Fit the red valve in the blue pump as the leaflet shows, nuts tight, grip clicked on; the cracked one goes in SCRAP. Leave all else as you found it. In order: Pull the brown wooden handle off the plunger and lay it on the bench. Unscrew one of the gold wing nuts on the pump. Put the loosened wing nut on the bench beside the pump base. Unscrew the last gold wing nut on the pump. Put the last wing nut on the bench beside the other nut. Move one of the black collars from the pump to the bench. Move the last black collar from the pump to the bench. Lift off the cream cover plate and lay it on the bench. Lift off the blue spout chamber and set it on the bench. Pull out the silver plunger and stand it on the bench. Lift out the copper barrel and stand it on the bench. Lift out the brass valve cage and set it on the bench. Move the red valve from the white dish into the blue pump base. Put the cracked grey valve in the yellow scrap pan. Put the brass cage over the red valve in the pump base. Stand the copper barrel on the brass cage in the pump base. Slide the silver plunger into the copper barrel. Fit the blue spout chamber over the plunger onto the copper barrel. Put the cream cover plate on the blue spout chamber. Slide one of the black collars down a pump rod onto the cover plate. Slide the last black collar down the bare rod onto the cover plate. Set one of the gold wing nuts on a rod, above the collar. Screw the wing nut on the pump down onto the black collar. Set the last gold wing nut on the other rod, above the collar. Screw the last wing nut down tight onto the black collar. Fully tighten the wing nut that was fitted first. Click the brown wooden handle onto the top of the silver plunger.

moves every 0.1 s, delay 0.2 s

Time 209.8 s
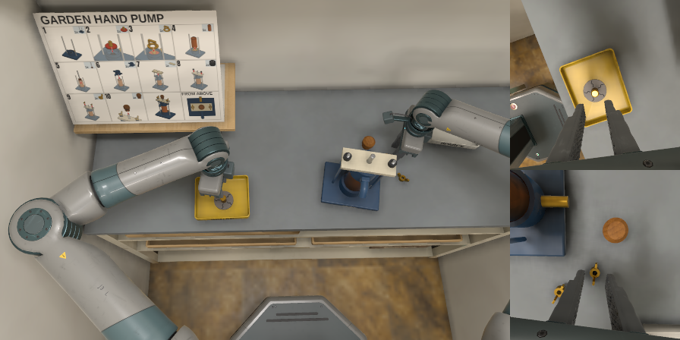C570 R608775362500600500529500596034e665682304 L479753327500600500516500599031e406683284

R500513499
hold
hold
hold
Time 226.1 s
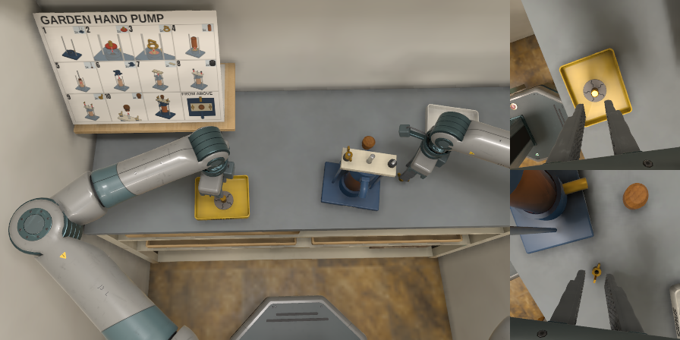C570 R614771344500600500556500583032e678679294 L480753327500600500516500599031e406683284

hold
hold
hold
hold
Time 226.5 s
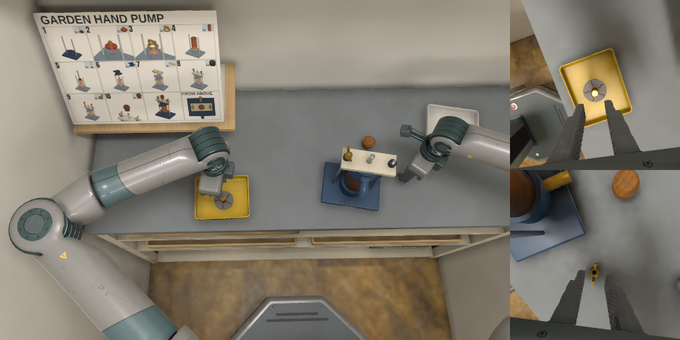C570 R615775345500600500564500577032e678681293 L480753327500600500516500599031e406683284

hold
hold
R499499499
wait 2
R500510498
R500520498500499500500
R500525498
R500521499
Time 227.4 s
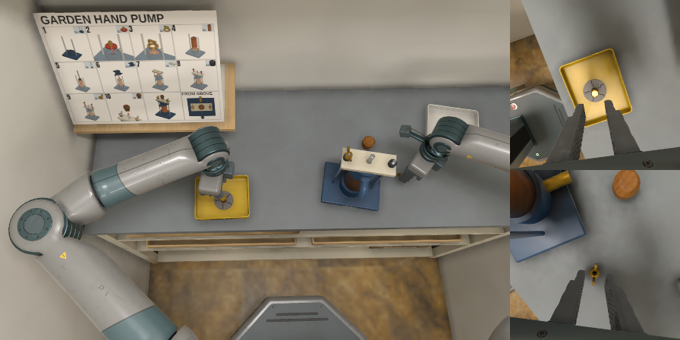C570 R615775345500600501564500577032e678681294 L480753327500600500516500599031e406683284

R500513499500500500500
hold
hold
hold
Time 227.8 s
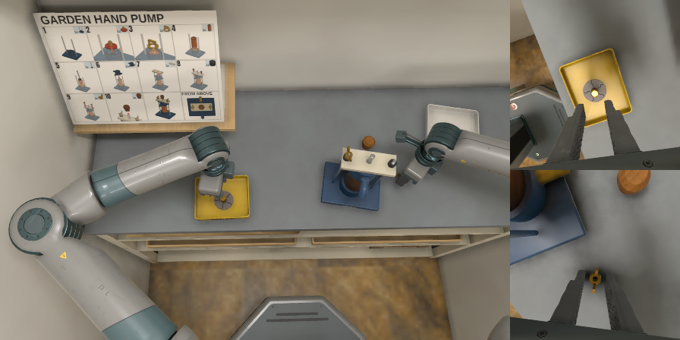C570 R615782344500600500563500578032e678685295 L480753327500600500516500599031e406683284

hold
R500499500500500500476
hold
R500499499
hold
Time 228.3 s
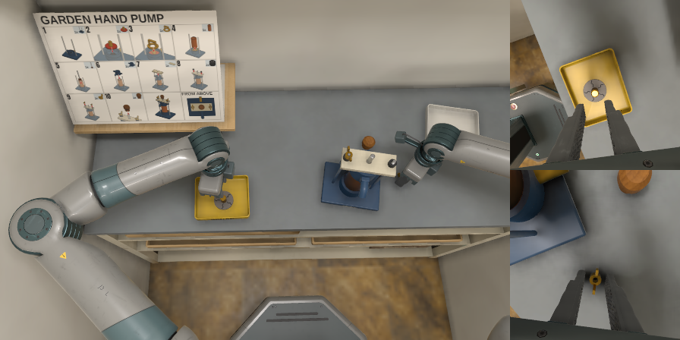C570 R615783344500600500563500577024e677685295 L480753327500600500516500599031e406683284

R499492498500498500500
R497481498500496500500
R494468498500490500500
R491459496500484500500e497479500
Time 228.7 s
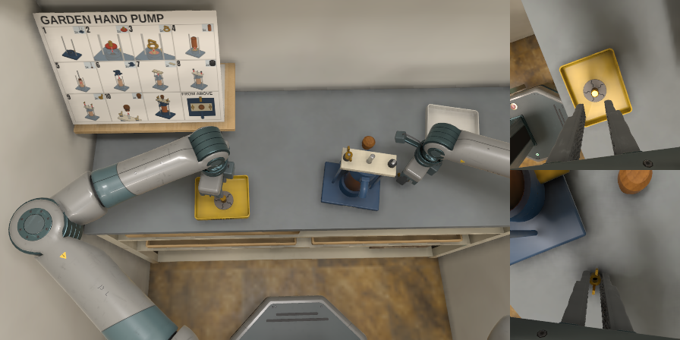C570 R615782344500600500563500578017e677685295 L480753327500600500516500599031e406683284

R488455495500479500500e496476500
R487453495500476500500
R486453495500475500500
R486453494500475500500
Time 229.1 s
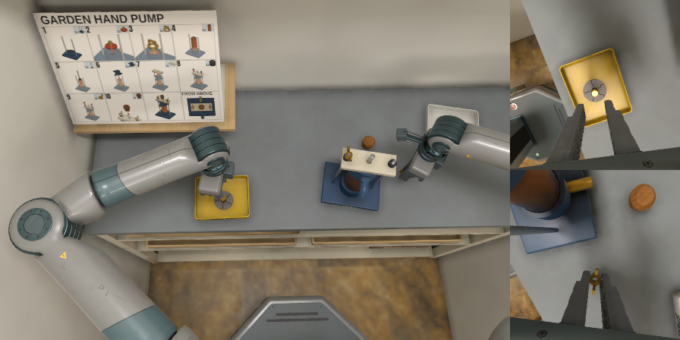C570 R612770343500600500548500587017e677679294 L480753327500600500516500599031e406683284

R486453494500475500500
R486453494500475500500
R486454494499475500500e491478502
R486453495500474500500
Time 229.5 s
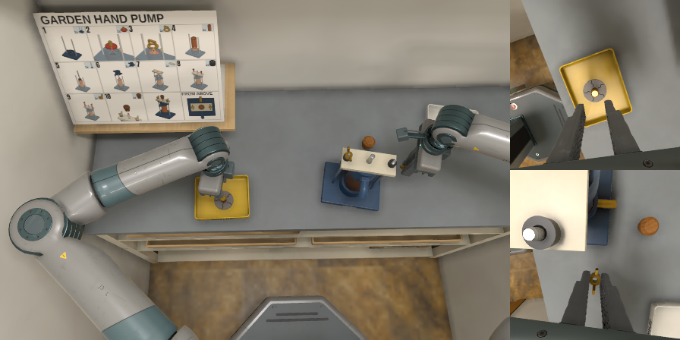C570 R608755342500600501523499597017e676672293 L480753327500600500516500599031e406683284

R486453495500474500500
R486453494500475499500
R486454494500475499500
R484455494500475500500
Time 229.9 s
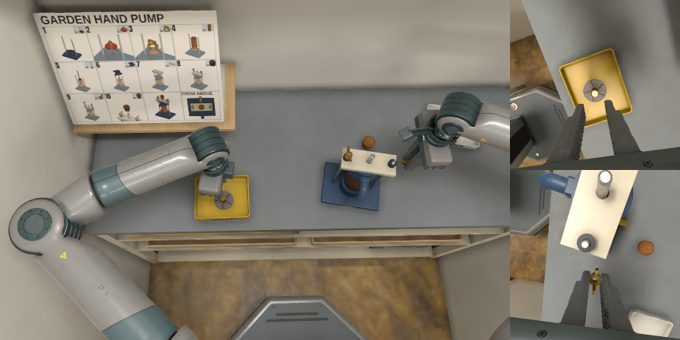C570 R603741341500600501494499600017e674665293 L480753327500600500516500599031e406683284

R480458492499475500500
R475464490499475500500e482482507
R472474489500477500500
R473484490500481500500
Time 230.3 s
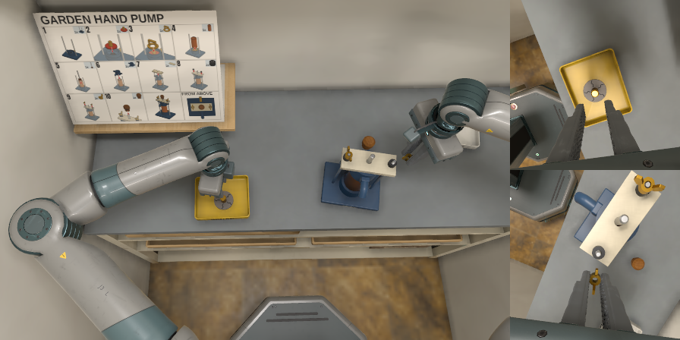C570 R598727339500600500468500595017e671660294 L480753327500600500516500599031e406683284

R478493492500486500500
R487497494
hold
hold
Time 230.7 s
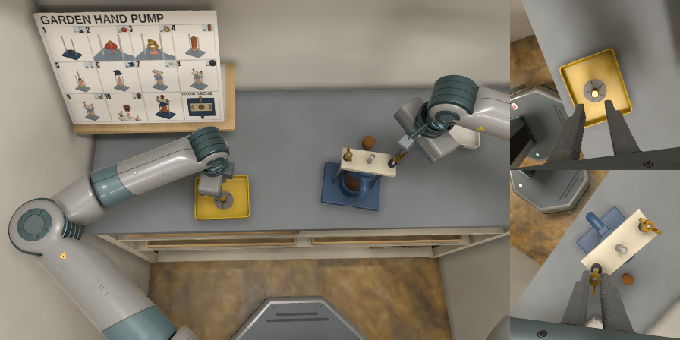C570 R590722336500600500449500586017e666655296 L479753327500600500516500599031e406683284

R500499499
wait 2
R500501499
R501503499
R501505499
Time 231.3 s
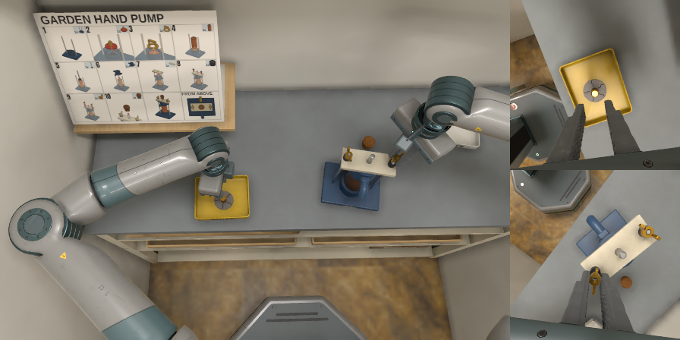C570 R589722336500600500447500585017e665655297 L480753327500600500516500599031e406683284

R501506499
R501508499
R501508499
R501506499
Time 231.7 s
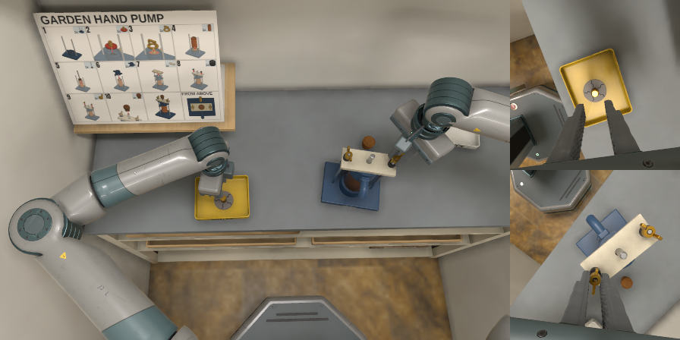C570 R589723336500600500448500585017e665656297 L479753327500600500516500599031e406683284

R500503499
hold
hold
R500500499
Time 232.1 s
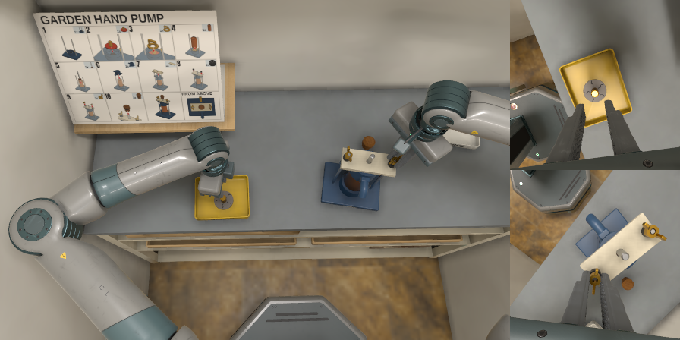C570 R589726336500600500448500585017e665657298 L479753327500600500516500599031e406683284

hold
R500501499
hold
R500500499
R500501499500503500500
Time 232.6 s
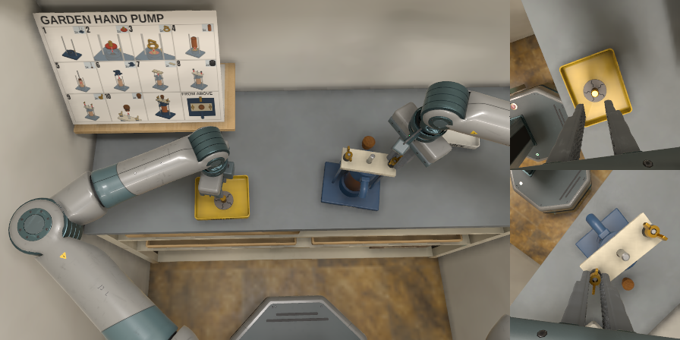C570 R589726336500600500448500585017e665658298 L480753327500600500516500599031e406683284

R500501499500518500500
R500501499500536500500e497492499
R500501499500551500500
R500501499500558500500
R500501499500560500500
